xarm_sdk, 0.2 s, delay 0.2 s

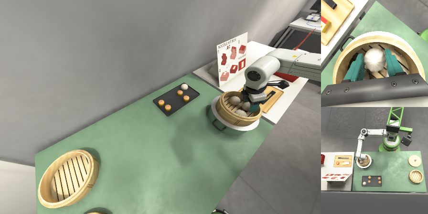R 641 -403 142, -19 -37 -91, -89 46 0, 49. Base. Head -24 52. Camera 511 164 577, 56 -25 -79, -41 -91 0
arm.set_servo_cartesian([640.8, -402.6, 141.5, 179.9, -24.3, -117.1])
arm.set_gripper_position(442)
base.move(0.0, 0.0, 0.0)
head.move(-23.9, 52.1)

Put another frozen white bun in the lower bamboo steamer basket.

arm.set_servo_cartesian([641.0, -403.0, 126.8, 180.0, -24.3, -117.1])
arm.set_gripper_position(532)
base.move(0.2, 0.3, 0.0)
head.move(-23.7, 52.1)
